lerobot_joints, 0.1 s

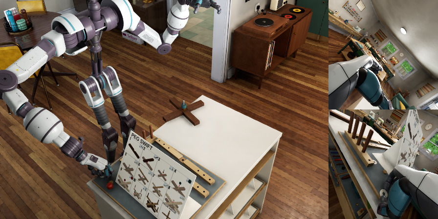R joints 95 77 -121 93 108 -16 -30, 601 -527 11, 4 0 -100, 88 47 4, 11, tips 24 35 133, 26 78 135, 8 55 92. L joints 17 38 47 131 68 -71 79, 519 488 561, 68 -72 -12, -73 -68 -2, 119, tips 21 13 152, 30 -130 154, 6 -130 154. Torso joints 552. Base. Camera 1612 -1044 1329, -54 55 -64, 74 67 -6
{"right_j1.pos": 94.6, "right_j2.pos": 77.2, "right_j3.pos": -120.7, "right_j4.pos": 92.9, "right_j5.pos": 108.1, "right_j6.pos": -16.0, "right_j7.pos": -30.2, "right_grip.pos": 9, "right_thumb_x.pos": 24.1, "right_thumb_y.pos": 34.7, "right_thumb_z.pos": 132.6, "right_index_x.pos": 26.3, "right_index_y.pos": 77.8, "right_index_z.pos": 134.7, "right_middle_x.pos": 8.3, "right_middle_y.pos": 54.6, "right_middle_z.pos": 91.9, "left_j1.pos": 17.0, "left_j2.pos": 38.4, "left_j3.pos": 47.2, "left_j4.pos": 131.1, "left_j5.pos": 68.4, "left_j6.pos": -70.8, "left_j7.pos": 78.9, "left_grip.pos": 100, "left_thumb_x.pos": 21.4, "left_thumb_y.pos": 13.5, "left_thumb_z.pos": 151.9, "left_index_x.pos": 29.9, "left_index_y.pos": -129.6, "left_index_z.pos": 153.6, "left_middle_x.pos": 5.8, "left_middle_y.pos": -130.1, "left_middle_z.pos": 154.5, "t1.pos": 552.4, "forward.pos": 0.0, "left.pos": 0.0, "turn_left.pos": 0.0}

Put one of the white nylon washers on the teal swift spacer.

{"right_j1.pos": 94.6, "right_j2.pos": 77.2, "right_j3.pos": -120.7, "right_j4.pos": 92.9, "right_j5.pos": 108.1, "right_j6.pos": -16.0, "right_j7.pos": -30.3, "right_grip.pos": 6, "right_thumb_x.pos": 24.1, "right_thumb_y.pos": 36.6, "right_thumb_z.pos": 131.9, "right_index_x.pos": 26.1, "right_index_y.pos": 75.5, "right_index_z.pos": 133.8, "right_middle_x.pos": 8.3, "right_middle_y.pos": 53.5, "right_middle_z.pos": 88.9, "left_j1.pos": 17.0, "left_j2.pos": 38.4, "left_j3.pos": 47.2, "left_j4.pos": 131.1, "left_j5.pos": 68.4, "left_j6.pos": -70.8, "left_j7.pos": 79.0, "left_grip.pos": 100, "left_thumb_x.pos": 21.3, "left_thumb_y.pos": 13.5, "left_thumb_z.pos": 151.9, "left_index_x.pos": 29.9, "left_index_y.pos": -129.5, "left_index_z.pos": 153.6, "left_middle_x.pos": 5.8, "left_middle_y.pos": -130.1, "left_middle_z.pos": 154.5, "t1.pos": 552.3, "forward.pos": -0.1, "left.pos": -0.1, "turn_left.pos": 0.0}
